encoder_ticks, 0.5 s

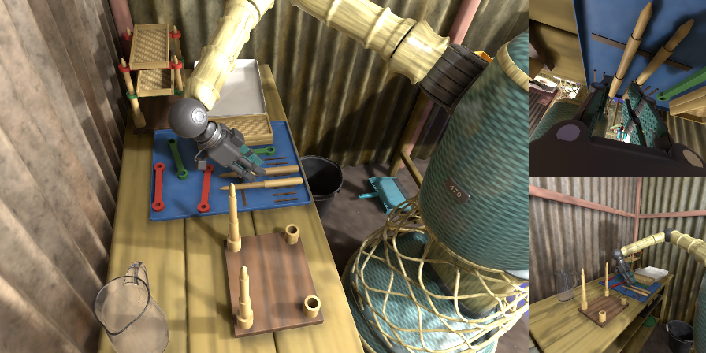R joints 117 57 51 110 132 92 54, 550 -303 79, -62 14 -77, -22 -98 -1, 28. Torso joints 432. Camera 792 303 766, -28 -61 -74, -93 38 4
3376,2695,2627,3301,3545,3095,2662,28,432

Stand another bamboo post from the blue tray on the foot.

3369,2694,2620,3309,3531,3078,2667,28,432
